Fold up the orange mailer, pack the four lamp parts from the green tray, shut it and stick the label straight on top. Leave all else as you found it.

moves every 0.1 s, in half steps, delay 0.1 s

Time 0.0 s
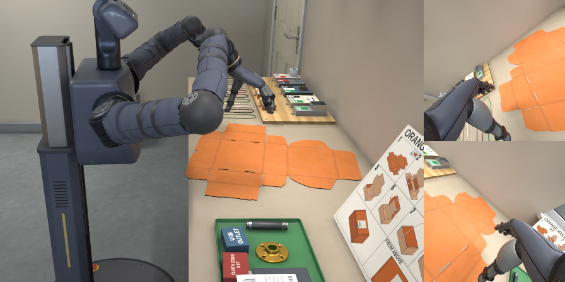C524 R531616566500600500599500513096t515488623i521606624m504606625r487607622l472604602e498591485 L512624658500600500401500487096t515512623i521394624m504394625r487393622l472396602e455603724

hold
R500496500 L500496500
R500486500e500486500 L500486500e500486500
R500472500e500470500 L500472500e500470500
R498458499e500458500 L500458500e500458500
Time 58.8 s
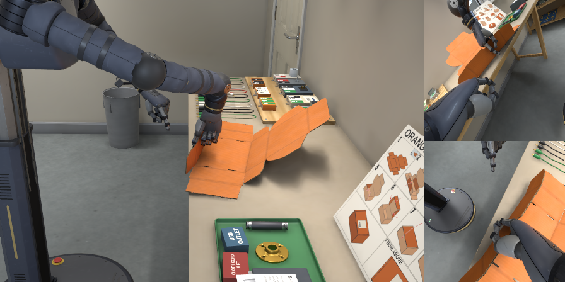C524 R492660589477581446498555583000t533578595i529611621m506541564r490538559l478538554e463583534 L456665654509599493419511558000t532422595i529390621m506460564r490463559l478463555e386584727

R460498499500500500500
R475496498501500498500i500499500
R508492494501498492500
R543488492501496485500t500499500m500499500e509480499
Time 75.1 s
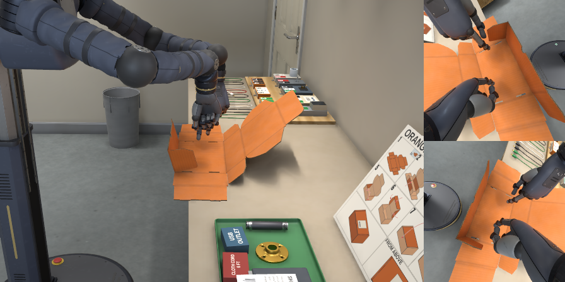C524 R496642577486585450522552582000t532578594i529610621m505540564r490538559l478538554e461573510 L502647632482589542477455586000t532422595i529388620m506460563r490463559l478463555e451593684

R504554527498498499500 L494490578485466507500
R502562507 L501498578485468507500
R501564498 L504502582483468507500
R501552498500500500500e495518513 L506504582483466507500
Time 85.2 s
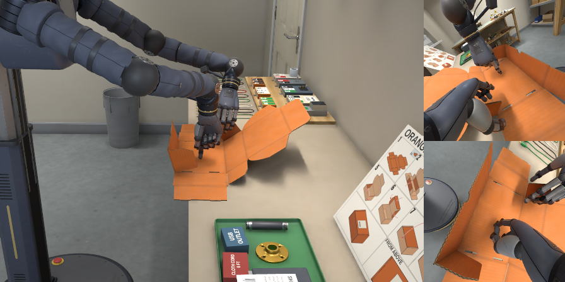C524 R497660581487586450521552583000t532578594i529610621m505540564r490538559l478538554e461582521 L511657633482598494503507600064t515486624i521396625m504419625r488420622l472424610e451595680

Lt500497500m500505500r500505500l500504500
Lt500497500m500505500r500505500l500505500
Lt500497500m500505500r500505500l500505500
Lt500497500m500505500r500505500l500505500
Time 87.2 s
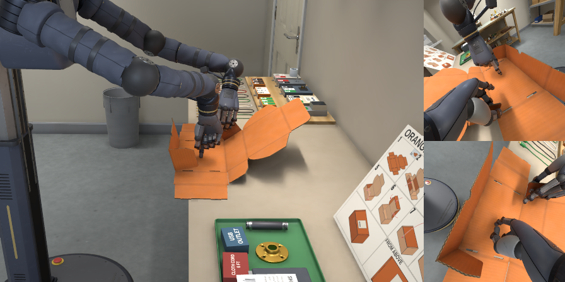C524 R497660582487586450521552583000t532578594i529614617m505540564r490538559l478538554e461582521 L511657633482598494503507600027t515465625i521396625m504449626r488449622l472448610e451595680

Lt502482493i500510503m500506497r500479500l500478500
Ri500505498 Lt504467483i499520504m501511494
Ri500505499 Lt506461477i499525503m501514492l501485499
Ri500504500 Lt505468480m502518489
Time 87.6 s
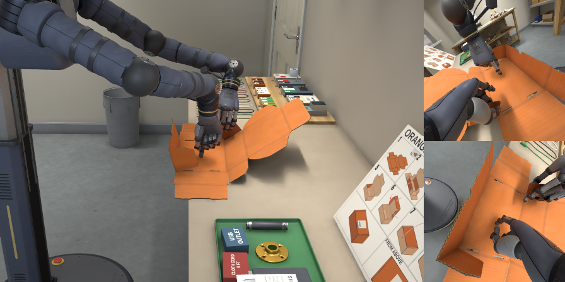C524 R497661582487586450521552583000t532578594i529615615m505540564r490538559l478538554e461582522 L511657633483598494504507600012t516455622i520412629m504445627r488430622l472428610e451595679

Ri500503501 L501500503500500500500t503476485i500508500m500523487
Lt501473488i500510496m501529485r500505500l500505500
Ri498502501 Lt502468486i501510494m502531483r500514500l500514500
Ri498501501 Lm503532482r500514500l500514500
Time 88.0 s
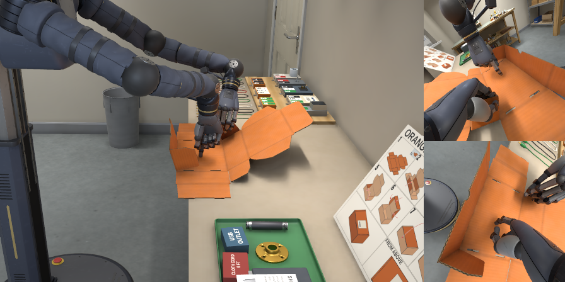C524 R497660582487586450521551583000t532578594i531616617m505540564r490538559l478538554e461582522 L511657633483598493504507600000t517447619i520429629m504442628r488429622l472427609e451595679

Ri498500501 Lt502470482i500504496m504535478r500510499l500510500
Ri498500501 Lt502471481
Lt502471481i500507498m505537476r500505498
Ri498500501
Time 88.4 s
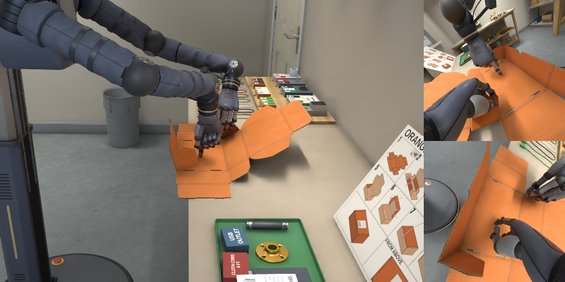C524 R497660582487586451521551584000t532578594i530616618m505540564r490538559l478538554e461582521 L511657632483598493504508600000t517443621i520429625m503440630r488441622l472441609e451595679

Ri497498501 L501502503503498497500m505538475
Ri497497502 L494506498511492487500e477508536
R499518491i497496502 L486510491518484479500t501472482m505538474
Ri497495503 L482514490522482474500
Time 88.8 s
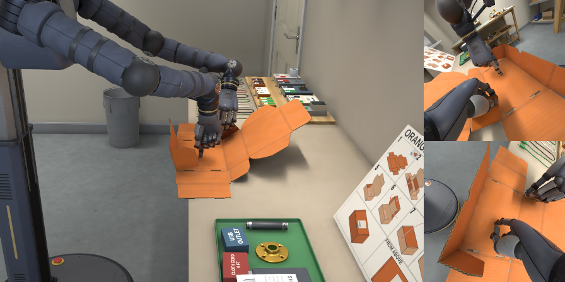C524 R497660582487586451521551584000t532578594i530615619m505540564r490538559l478538554e461582521 L511657632487599496503505600000t517443621i520429625m502441630r487442622l472442609e449596682

L482516490520480473500
Ri497496502 L484518490518478472500t500472482m505539473
L484520490516476472500
Ri497496501 L486522491514476473500
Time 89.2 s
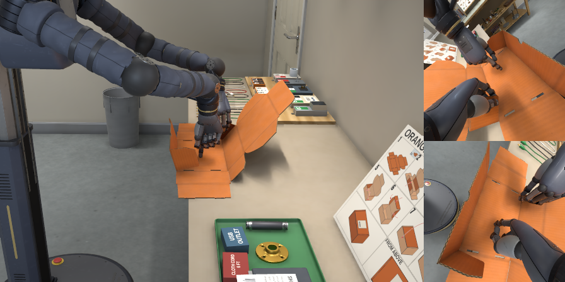C524 R497660583487586451521550584000t532578594i529614621m505540564r490538559l478538554e461582522 L508660629507599509489492599000t517444621i520429625m502441630r487443621l472442609e440599692

L488524492509474474500
Ri497495502 L491524490507474473500
Ri497493502 L492524493505474472500t499472483m505537474
Ri497492503 L494524494503472473500
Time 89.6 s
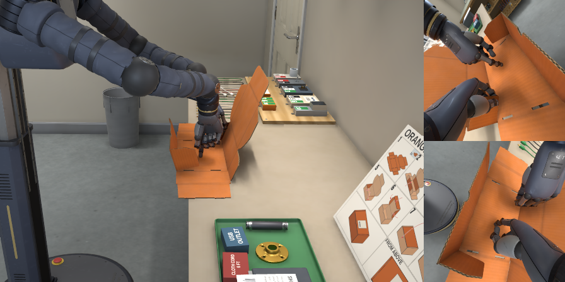C524 R497660583487587451521550584000t532578594i529613620m505540564r490538559l478538554e461582522 L506663626525595519470489595000t517444622i520429625m502441629r487444621l472442609e433603695

L496526494500474475500
Ri496491503 L497528497500482483500
Ri496490503 L496530501501488492500t498471482l499499500
L497536503
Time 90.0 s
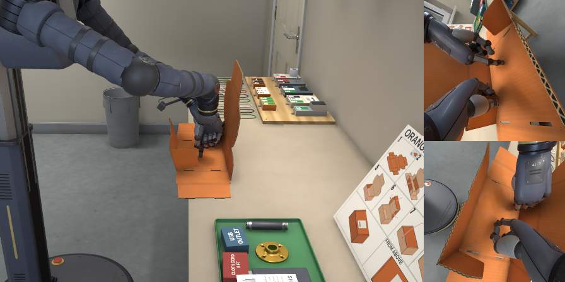C524 R497660583487586451521550584000t532578594i529613620m505540564r490538559l478538554e461582522 L506666625539589524454496589000t517445622i520429625m502442629r487445621l474443609e425610693

Ri498491503 L499540504
R502516488i499491503 L498542506t505465475i501508498m504524489r501504499l498498501
Ri500491503 L498542506501496509500
hold
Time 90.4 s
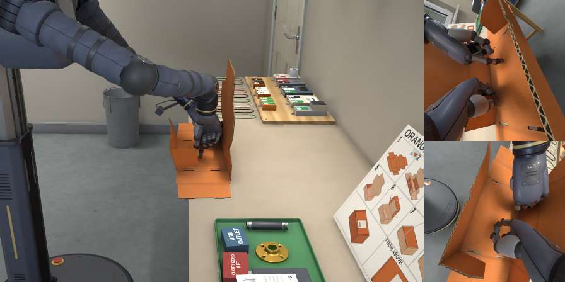C524 R496660583488586451521551583000t532578594i526609621m505540564r490538559l478538554e461582522 L506666624543587525452499588000t516444622i519429625m501442629r488446620l476445608e422612692

Ri501493502
Ri501494502
Ri502495502
R503514491i502497501
R504508495497500501500
R503498499500500500500i502498501
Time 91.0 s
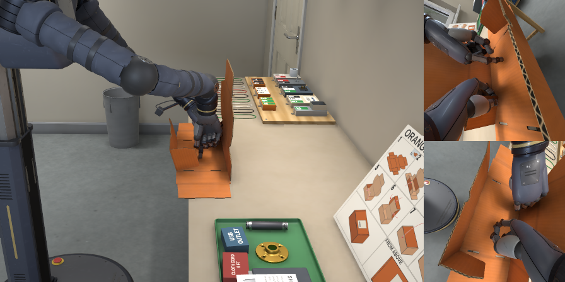C524 R496660583488586450522551583000t532578594i527606622m505540564r490538559l478538554e461582522 L506667624543587524452500588000t517443621i519429624m501442630r488445621l476444609e422612692

R503474497500500500500
R503452492502502501500i501504499
R494450475513510498500i500505498
R488458456523518495500
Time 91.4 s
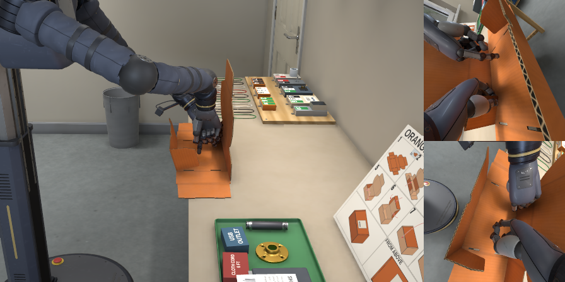C524 R495653581488588453523548584000t532578594i529606623m505540564r490538559l478538554e460579514 L506667624543587524452500588000t517443621i519429624m501442630r488446621l476444609e422613692

R492472442525520496500
R499484436523520500500
R505494424525522502500e447492414
R511500413527524503500e438492415
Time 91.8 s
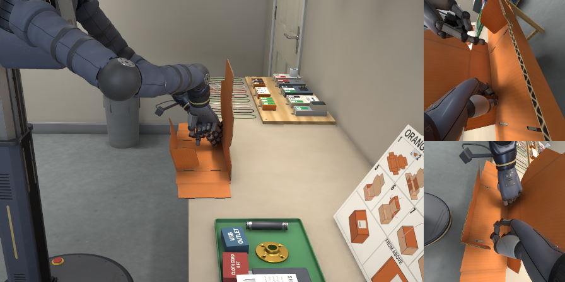C524 R492647571486594469536534587000t532578594i529609621m505540564r490538559l478538554e452578498 L506667624543587524452500588000t517443621i519429624m501442630r488446621l477444609e422612692

R512502405527524503500e429492418
R512504405527524503500e430494432
R515506419525522502500e442494448
R520512435522520503500
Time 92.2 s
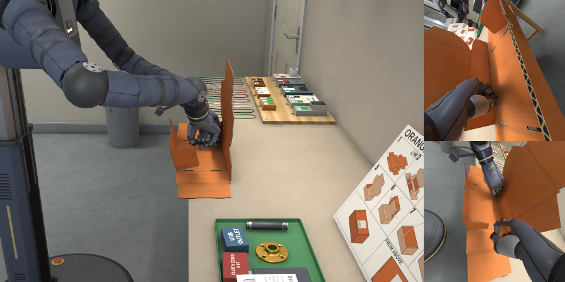C524 R493647552481598492551517584000t532578594i529609621m505540564r490538559l478538554e438576481 L506667624543587524452500588000t517443621i519429624m501442630r488446621l477444609e422613692

R535522448520516505500
R549534456521514505500
R559544459524514504500
R562548460524516504500
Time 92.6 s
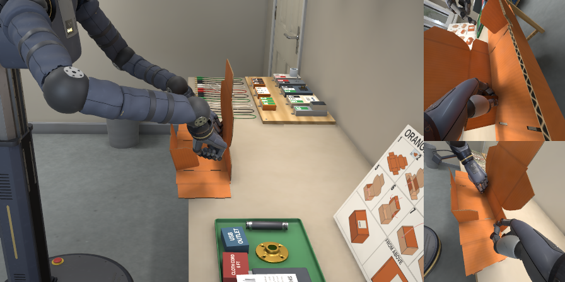C524 R499650541479597511562504579000t532578594i529610621m505540564r490538559l478538554e432579478 L506667624543587524452500588000t517443621i519429624m501442630r488446621l477444609e422613692

R561546477521516505500
R556540496520512505500
R548534514516510503500
R538526526514510503500
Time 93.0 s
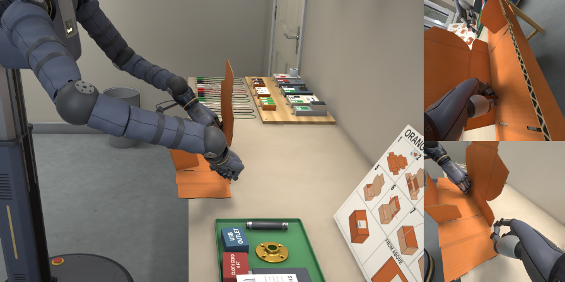C524 R510659536478593529570494571000t532578594i529609621m505540564r490538559l478538554e436588486 L506667624543587524452500588000t517443621i519429624m501442630r488446621l477444609e422613692

R524516536
R507510541
R492506535496498499500
R476504526491498495500e484486471
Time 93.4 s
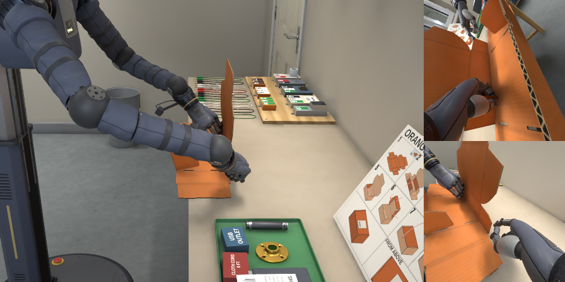C524 R514661544479591536573490568000t532578594i529610621m505540564r490538559l478538554e439592492 L506667624543587524452500588000t517443621i519429624m501442630r488446621l477444609e422613692

R462500519486496491500
R450496517482494490500
R449496527479496487500
R455496539475498485500
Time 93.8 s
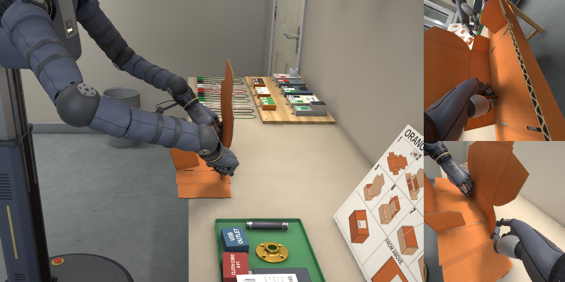C524 R506661548484595527570492571000t532578594i528610621m505540564r490538559l478538554e434588484 L506667624543587524452500588000t517443621i519429624m501442630r488446621l477444609e422613692

R464496549477502488500e511464487
R474496552480504491500e516480501
R484496560482510492500
R493498570481518494500
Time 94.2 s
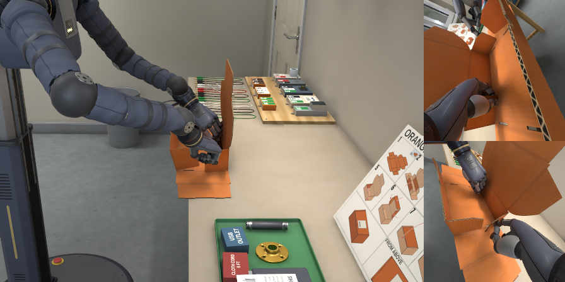C524 R496659557494599510571497571000t532578594i528610621m505540564r490538559l478538554e434581481 L506667624543587524452500588000t517443621i519429624m501442630r488446621l477444609e422612692

R509500571485524495500
R525502568491526497500i501501500
R535504559496524499500i501501500
R543506548501522498500
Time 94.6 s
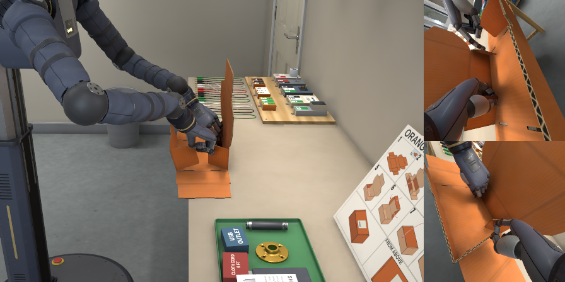C524 R497658573499600500582501557000t532578594i529609622m505540564r490538559l478538554e439592493 L506667624543587524452500588000t517443621i519429624m501442630r488446621l477444609e422612692

R536506531501516498500i501502499
hold
R503504497500502500500
R489502488
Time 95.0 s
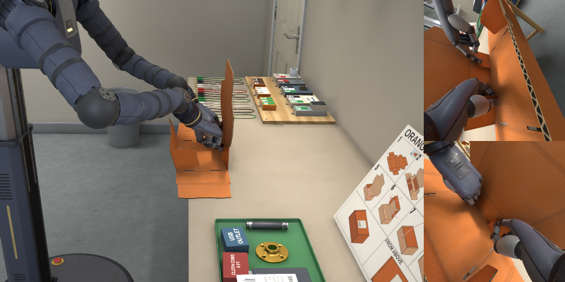C524 R502658579500600500587500549000t532578594i530609622m505540564r490538559l478538554e441594498 L506667624543587524452500588000t517443621i519429624m501442630r488446621l477444609e422612692

R475496474500502500500e481492468
R462490462499504502500i499501500e473484455
R461478447499504502500
R465466429499504502500i499500500
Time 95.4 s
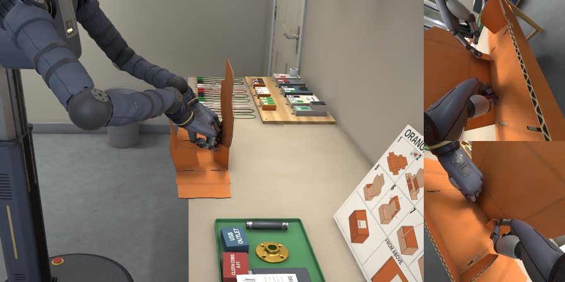C524 R495657574501600500588499548000t532578594i530611621m505540564r490538559l478538554e437593491 L506667624543587524452500588000t517443621i519429624m501442630r488446621l477444609e422613692

R475456419501506503500
R481450420501506503500i500499500
R477458425501506498500
R470472433503510491500
